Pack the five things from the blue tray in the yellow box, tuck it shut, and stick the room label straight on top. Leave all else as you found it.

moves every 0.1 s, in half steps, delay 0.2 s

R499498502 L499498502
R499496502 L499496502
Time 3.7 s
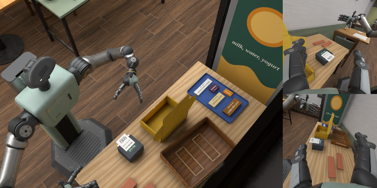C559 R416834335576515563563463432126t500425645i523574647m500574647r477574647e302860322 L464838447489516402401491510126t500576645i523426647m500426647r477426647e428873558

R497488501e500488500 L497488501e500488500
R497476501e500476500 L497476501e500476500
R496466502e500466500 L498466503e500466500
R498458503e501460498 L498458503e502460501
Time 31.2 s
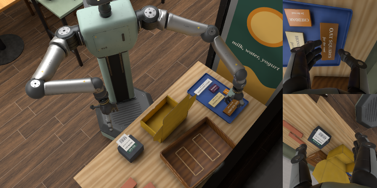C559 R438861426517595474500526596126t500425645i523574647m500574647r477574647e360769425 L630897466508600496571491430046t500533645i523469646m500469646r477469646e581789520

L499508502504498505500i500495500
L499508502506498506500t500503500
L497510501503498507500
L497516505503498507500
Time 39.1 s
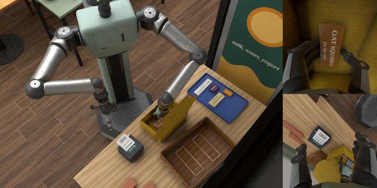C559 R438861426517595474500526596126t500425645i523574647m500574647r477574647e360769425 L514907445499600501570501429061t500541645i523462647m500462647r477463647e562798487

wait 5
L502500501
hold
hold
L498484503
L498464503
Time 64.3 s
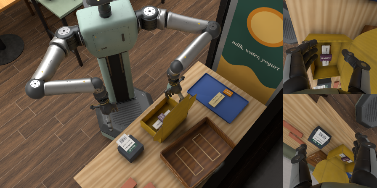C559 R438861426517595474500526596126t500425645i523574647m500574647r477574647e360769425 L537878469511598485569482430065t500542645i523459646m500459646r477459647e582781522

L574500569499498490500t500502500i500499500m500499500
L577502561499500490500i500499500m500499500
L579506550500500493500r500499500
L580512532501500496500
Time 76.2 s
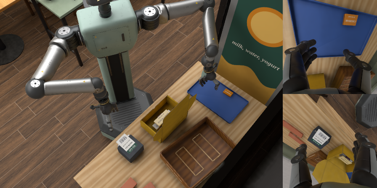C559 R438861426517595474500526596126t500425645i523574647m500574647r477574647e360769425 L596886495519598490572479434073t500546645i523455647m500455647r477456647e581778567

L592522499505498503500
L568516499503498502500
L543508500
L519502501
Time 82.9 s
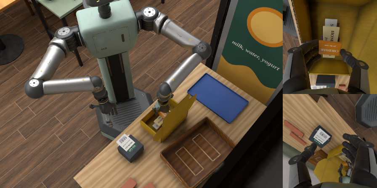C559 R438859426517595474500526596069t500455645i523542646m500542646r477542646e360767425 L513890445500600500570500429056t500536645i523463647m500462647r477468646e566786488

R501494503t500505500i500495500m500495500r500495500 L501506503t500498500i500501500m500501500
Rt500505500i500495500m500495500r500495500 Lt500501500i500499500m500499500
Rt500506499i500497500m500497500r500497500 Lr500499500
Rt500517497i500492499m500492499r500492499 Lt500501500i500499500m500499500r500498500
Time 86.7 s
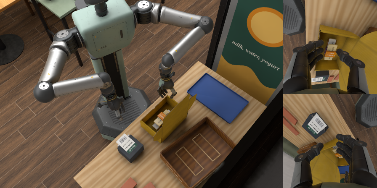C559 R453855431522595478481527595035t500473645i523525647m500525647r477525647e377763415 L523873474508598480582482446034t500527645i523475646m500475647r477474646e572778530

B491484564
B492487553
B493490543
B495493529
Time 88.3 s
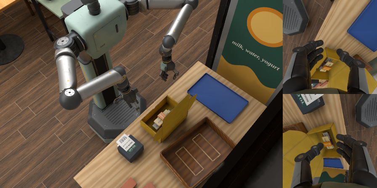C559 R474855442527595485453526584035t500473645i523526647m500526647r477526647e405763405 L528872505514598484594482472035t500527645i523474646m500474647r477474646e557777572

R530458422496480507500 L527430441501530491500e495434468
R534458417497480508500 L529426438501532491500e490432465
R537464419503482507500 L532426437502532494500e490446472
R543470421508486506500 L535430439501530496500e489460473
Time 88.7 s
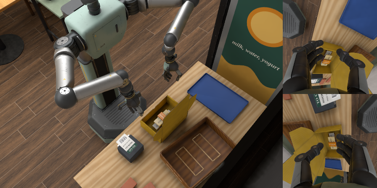C559 R479848429525596485442527577035t500473645i523526647m500526647r477526647e401759405 L533861495515597482587478455035t500528645i523474646m500474647r477474646e557766567

R548478421517490507500 L542442441502526501500
R551484423524492507500 L550452439502522508500
R552490426528494504500 L560464439502516518500
R549492434527496503500 L566476441503510524500
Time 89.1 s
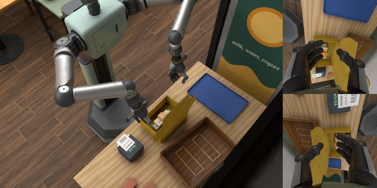C559 R488842411521598495432518571035t500473645i523526647m500526647r477526647e402757406 L541846481513597480574477437035t500528645i523474646m500474647r477474646e555756562

R537494452521498502500 L570486446503506528500
R522494471513500499500 L565492452503504528500
R506494487 L548492464503502521500
L527492477501500513500
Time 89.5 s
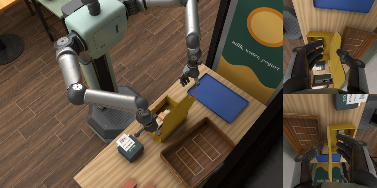C559 R499841397517597515429501571035t500473645i523526647m500526647r477526647e416758409 L555841467494598482570491430035t500528645i523474646m500474647r477474646e553756554

L510496492
hold
hold
hold
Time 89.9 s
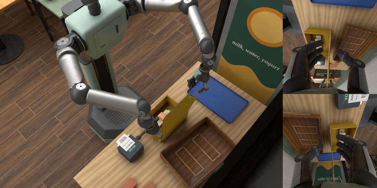C559 R500840396518597517429500571035t500473645i523526647m500526647r477526647e418758410 L563840461482597483570500429035t500528645i523474646m500474647r477474646e550757544

hold
L497498501
R498504503 L494502501
R498510506 L494508501
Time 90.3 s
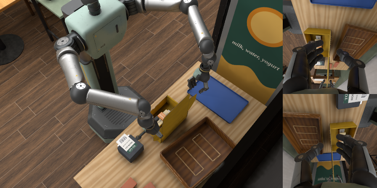C559 R500840396518597517430500571035t500473645i523526647m500526647r477526647e418758410 L563840462483597483570500429035t500528645i523474646m500474647r477474646e550757544

R499520509500498500500 L493520500
R501532510 L491532496
R502542511 L490540493
R504544512 L490544493
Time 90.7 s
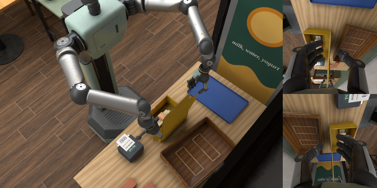C559 R500842396518597517429500571035t500473645i523526647m500526647r477526647e418760410 L562843461483597483570500429035t500528645i523474646m500474647r477474646e551758544

R504546512498498499500 L490546493498500499500
R507542512 L489544495e495518482
R505534511500500500500t500503500i500497500m500497500r500497500 L491534496t500496500i500503500m500503500r500503500e493514481
R503522507t500505500i500495500m500495500r500495500 L492522497t500495500i500504500m500505500r500505500
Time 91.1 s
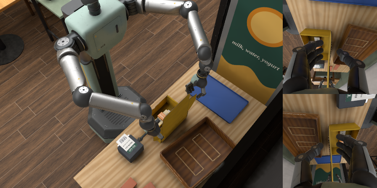C559 R501853398517597517429501570035t500473645i523526647m500526647r477526647e419765409 L560853459483597483570500429035t500528645i523474646m500474647r477474646e551764542

R501512503 L496512499t500495500i500504500
R499502502t500505500i500495500m500495500r500495500 Lt500495500i500504500m500505500r500505500
Rt500505500i500495500m500495500r500495500 Lt500495500i500504500m500505500r500505500
R496498502t500505500i500495500m500495500r500495500 L498498503t500495500i500504500m500505500r500505500
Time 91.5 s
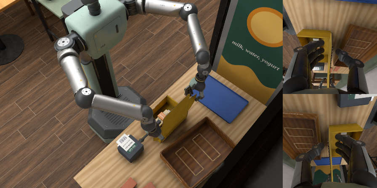C559 R503858399517597517429500570028t500476645i523522647m500522647r477522647e421768410 L559858458483597483570500429028t500524645i523477646m500478647r477478646e550766540

Rt500505500i500495500m500495500r500495500 Lt500495500i500504500m500505500r500505500
Rt500505500i500495500m500495500r500495500 Lt500495500i500504500m500505500r500505500
Rt500505500i500495500m500495500r500495500 Lt500495500i500504500m500505500r500505500
Rt500505500i500495500m500495500r500495500 Lt500495500i500504500m500505500r500505500
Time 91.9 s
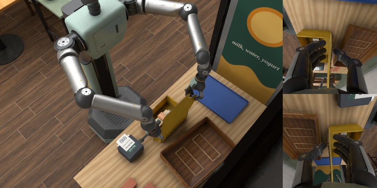C559 R502858399517597517429501570017t500481645i523517647m500517647r477517647e421768410 L559858458483597483570499429018t500519645i523482646m500483647r477483646e551766541

Rt500505500i500495500m500495500r500495500 Lt500495500i500504500m500505500r500505500
Rt500505500i500495500m500495500r500495500 Lt500495500i500504500m500505500r500505500
R498498503500502500500t500505500i500495500m500495500r500495500 L498498503500498500500t500495500i500504500m500505500r500505500
R497498505500508500500t500505500i500495500m500495500r500495500 L495498504500492500500t500495500i500504500m500505500r500505500
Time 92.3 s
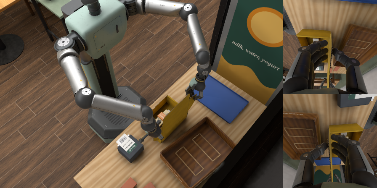C559 R502859399517597517429501570007t500487645i523511647m500511647r477511647e421768410 L559859458483597483570499429007t500514645i523486646m500489647r477489647e551766541

R494498508500516500500t500501500i500498500m500498500r500498500e493498496 L491498506500484500500t500500499i500504500m500504500r500505500
R492498512500524500500t500507496i500497498m500496498r500496498 L487498508500476500500t500501500i500504501m500501500r500501500
R490498515500530500500t500515492i500494497m500493496r500492496 L486498510500470500500i500505500
R489500517500534500500t500521488i500490495m500490495r500489494 L484498509500466500500t500498499i500500499m500502499r500502499
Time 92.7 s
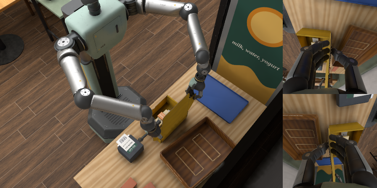C559 R502858400518597516433500574000t500489646i523507647m500507647r477508647e419768409 L559858459484597482575500434000t500511646i523490646m500493647r477493647e551766542

R490498515498538499500i500492496r500488494 L484498509499464502500t500490496i500503498m500506498r500506498
R492498516498536499500i500492496 L482500509499464502500t500482492i500505497m500509496r500511496
R492498519500536500500t500519490 L482500509498462499500t500477488i500509496m500511495r500514494
R491498521499538497500 L480500508498462499500
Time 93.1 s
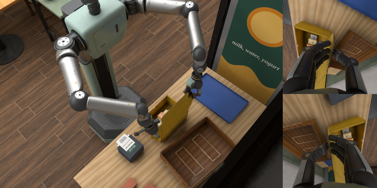C559 R500859403522597510454501589000t500491644i523505646m500506646r477508647e413770407 L556858460489597478589500454000t500513646i523493646m500495647r477492647e553768548

R493498522498538496500 L478498507497464498500m500511495
R493498522497536498500 L478498507497464498500i500505498
R494500523498536499500 L478500507497464498500
R497500522499536497500 L479502506497464498500
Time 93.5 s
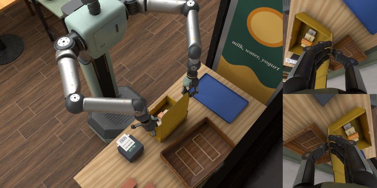C559 R499859406525597503480502598000t500491644i523505646m500506646r477508646e408772405 L553859462497597475598498481000t500511645i523497644m500495646r477494647e555770552

R496502524498536496500 L478502504497464498500
R496502524496536495500 L476502503496464499500
R496502524497536493500e507502500 L476502503494464498500
R496502524499536494500e511504502 L476502503494464498500
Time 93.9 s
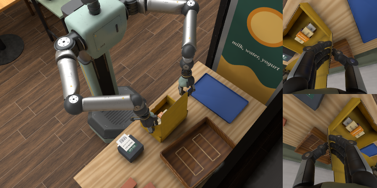C559 R498859410527596495507503600000t500491644i523505646m500506646r477507646e407774405 L549859463506596473600496508000t500511645i523496645m500495646r477494647e555772554

R499502523499536494500e517508504 L474502502494464498500e498504482
R499502523497534493500 L476502501494466498500
R499504523497534493500 L477504502492466497500i500507497r500511495
R498506525498536492500 L477506502492466497500
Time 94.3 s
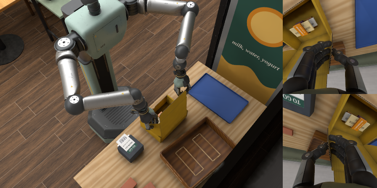C559 R497860414529595486535504594000t500491644i523505646m500506646r477507646e408775405 L544860463514595471594496535000t500511645i523496645m500496646r477495647e555774552

R498506525497536491500 L476508501489466498500
R499508523498534489500e525502509 L476508501488466499500
R501508524498532489500e528490509 L474510502488466499500e494504472
R501508524498532489500e536486512 L474510502488466497500e488490463
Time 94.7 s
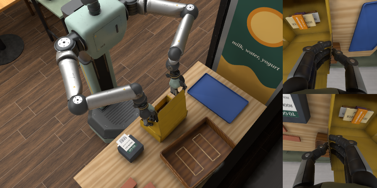C559 R497861419530592476558502581000t500491644i523505646m500506646r477507646e411777406 L540861463524593470581498558000t500511645i523496645m500496646r477495647e554776549

R496514524496530485500e534488513 L475514505486470496500e488488463
R488520526491524482500e529498510 L472522510482476491500e488492468
R480530527484516480500 L471532519478484486500i500509496m500511495r500509496e490506472
R477538528481506478500 L472540524479496481500
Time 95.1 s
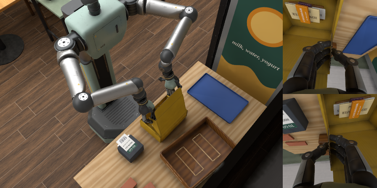C559 R497863424532589467576496565000t500491644i523506646m500506646r477506645e417775408 L535863464533589468564504577000t500511645i523495645m500496646r477496646e552775543

R471546526477496480500r500491497 L474548528481504478500
R472546520475488483500 L482548527483510475500
R477540513479486488500e489546502 L488540521488512478500e495548504
R483528508484490494500e488534499 L492530516494510484500t500480490i500510494r500508497e500536507
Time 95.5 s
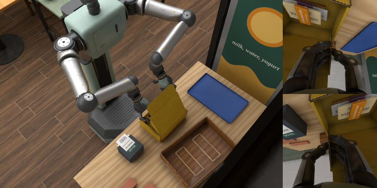C559 R492870429544577454579492561000t500491644i523506646m500506646r477506645e421781410 L529870468546577456561508579000t500510645i523495646m500496646r477496646e550779538

R489516505491494499500 L496518509498506492500
R496508502497498501500
L501504503
R497502501i500489495m500490496 L501502503503500499500
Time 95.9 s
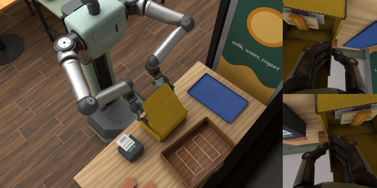C559 R489875431552567448573495568000t500491644i523506646m500506646r477506646e419788410 L528875471552568448567506574000t500510645i523495646m500496646r477496646e549786539

hold
hold
hold
Rt500510496i500495498m500495498r500495499
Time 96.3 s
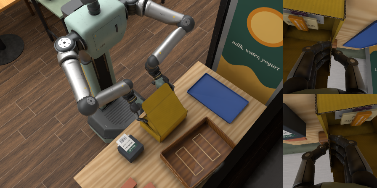C559 R489876431553567448574495568000t500491644i523506646m500506646r477506646e419788410 L528875472552567448567505574000t500510645i523495645m500496646r477496646e549787538

Rt500501500i500501500m500499500r500499500
Rt500499500m500501500r500501500
Ri500501500
Rt500500499m500501499r500501499 Li500511494r500507497
Rt500500499i500502500m500502500r500501500
Rt500496499i500506500m500505500r500505500
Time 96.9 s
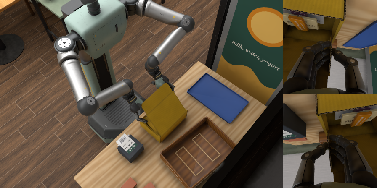C559 R489876431552568448574495568001t500489645i523507646m500507647r477508646e419788410 L528876472552567448567505574000t500510645i523495645m500496646r477496646e549787538

Rt500493500i500508500m500508500r500508500
Rt500492500i500507500m500507500
Rt500493500
Rt500498500
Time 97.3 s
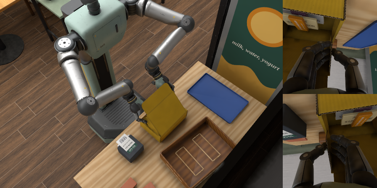C559 R489876431552568448574495568008t500485644i523511646m500511646r477511646e419788410 L528876472552567448567505574000t500510645i523495645m500496646r477496646e549787538

Rt500501500
R497496505t500498500i500505500m500505500r500505500
R491494511t500497500i500506500m500506500
R481490518499498502500
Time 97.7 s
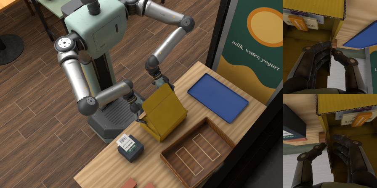C559 R489876431552568448574495568018t500480644i523516646m500516646r477516646e419788410 L528875472552567448567505574000t500510645i523495645m500496646r477495646e549787538

R473486526t500495500i500505500m500505500r500505500e519516511
R472484532499498502500t500498500i500502500m500502500r500502500e575462531
R466480526496496502500t500495500i500504500m500504500r500505500e607412545 Li500512493m500512494r500506498
R456478512495494504500t500498500i500502500m500502500r500502500e592398546
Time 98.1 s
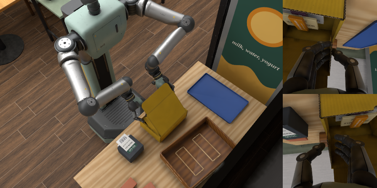C559 R485874434552568449573496569026t500477644i523521647m500521646r477521646e420791411 L528875472552567448567505574000t500510645i523495645m500496646r477496646e549787539

R449484490496492507500t500495500i500505500m500505500r500505500e536410522 Le500496500
R449490468496492509500t500494500i500506500m500505500r500505500e464426481
R453492459496490509500i500505500m500505500e415438455
R453496462498488511500t500498500i500502500m500502500r500502500e389444450
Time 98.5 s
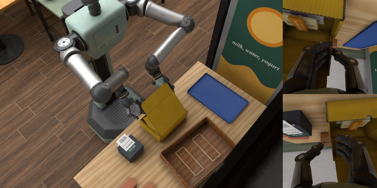C559 R477871437553568450569499573033t500474645i523525647m500525646r477525646e437772419 L528876472552567447567506574000t500510645i523496644m500496646r477495646e549788538

R463488466498486511500t500496500i500503500m500504500r500504500e376446456
R471480468498484511500i500503500e350474455
R477476470498482511500t500498500i500501500m500501500r500502500e334498464
R487464472497478512500t500496500i500504500m500503500r500504500e361498482 Le501492496
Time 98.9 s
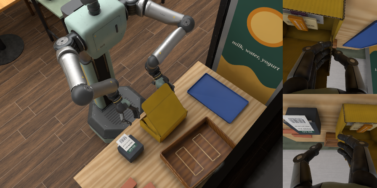C559 R468870428552571452563507578042t500469645i523529647m500529646r477529646e415760409 L528875471552567448567505574000t500511645i523496644m500496646r477495646e549787539

R499448476494472516500t500498500i500502500m500501500r500501500e401484497
R514438483492468519500t500495500i500505500m500505500r500505500e435476505
R523434487491468521500t500499500i500501500m500502500r500501500e462478506
R527430489493468522500t500496500i500504500m500505500r500504500e477478506
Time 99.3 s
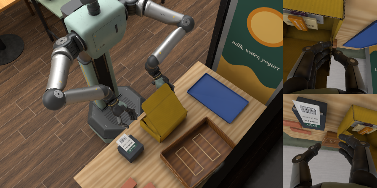C559 R465862421552575459548515587048t500466645i523533647m500532646r477533646e386758404 L528875471552567448567505574000t500511645i523496644m500496646r477495646e549787539

R525430488493470522500t500499500i500501500m500501500r500501500e487480506
R527432489491470521500t500495500i500504500m500504500r500505500e503472507
R531436494491470521500t500498500i500501500m500501500r500501500
R540442501493470522500t500495500i500504500m500504500r500504500
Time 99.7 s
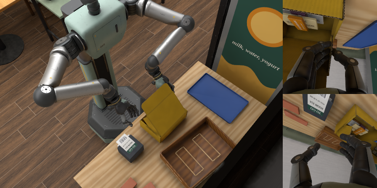C559 R470847418549580466522526594054t500463645i523535647m500536646r477535646e379754405 L528875471552567448567505574000t500510645i523496644m500496646r477495647e549787539

R547452509493468522500t500499500i500501500m500501500r500501500
R553464521491468521500t500496500i500504500m500504500r500504500
R562472529491470521500t500499500i500501500m500501500r500501500
R568480535492470519500t500496500i500504500m500504500r500504500e595464527
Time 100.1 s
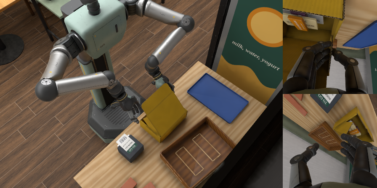C559 R478835418543586473495533594060t500460645i523538647m500538646r477538646e386744408 L528875471552567448567505574000t500510645i523496644m500496646r477494647e549787538

R568486538492470519500t500499500i500501500m500501500r500501500e593468533
R570492547491468521500t500496500i500504500m500504500r500504500
R572500555493468522500t500499500i500501500m500501500r500501500
R572510562494470520500t500496500i500504500m500504500r500504500
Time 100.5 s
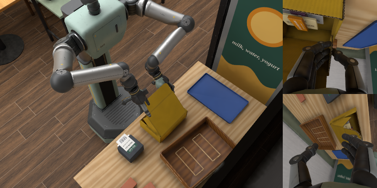C559 R492831426536590476468536588065t500458645i523541647m500541646r477541646e405736414 L528875472552567448567505574000t500510645i523496644m500496646r477494647e549787538

R567520566492470519500t500499500i500501500m500501500r500500501
R557528559492474516500t500496500i500504500m500504500r500504500e592506554
R542532545495480511500t500493500i500506500m500506500r500506500e571512545
R524532528497486508500t500490500i500510500m500510500r500510500 Li500510495r500508497
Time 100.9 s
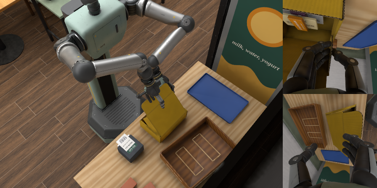C559 R508833439526594478442533575070t500456645i523543647m500543646r477543646e429735424 L528875472552567448567505574000t500510645i523496644m500496646r477494647e549787538

R511526512498492503500t500488500i500511500m500511500r500511500
R503514502t500489500i500510500m500510500r500510500
hold
R497498501t500496500
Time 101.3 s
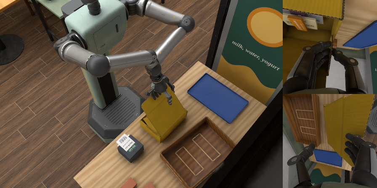C559 R514840446522595478432531567086t500448645i523552647m500552647r477552647e440738432 L528875472552567448567505574000t500510645i523496644m500496646r477494647e549787538

hold
hold
hold
L497498501500500500500
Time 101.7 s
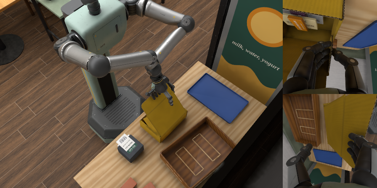C559 R515841446522595478432531567099t500441645i523558647m500558647r477558646e440738432 L528875472552567448567505574000t500510645i523496644m500496646r477494647e549787539

hold
hold
hold
L497498501500500500500
hold
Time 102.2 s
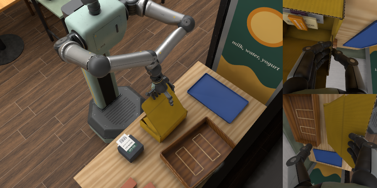C559 R515841446522595478432531567099t500441645i523558647m500558647r477558646e440738431 L528875472552567447567506574000t500510645i523496644m500496646r477494647e549787539

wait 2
Lt500484492i500508496m500510495r500507497
Lt500494497i500503498m500504498r500503499
Lt500501500i500499500m500499500r500499500
hold
Li500499500m500499500r500499500
L496498499t500500499i500499500m500499500r500499500
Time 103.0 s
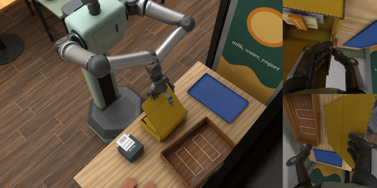C559 R515841446522595478432531567099t500441645i523558647m500558647r477558646e440738431 L528875472552567447567506574000t500512645i523496644m500495646r477493647e549787539

Lt500502500i500497500m500497500r500497500
Lt500506500i500492501m500492500r500492500
Lt500507500i500491502m500491500r500492500
Lt500507499
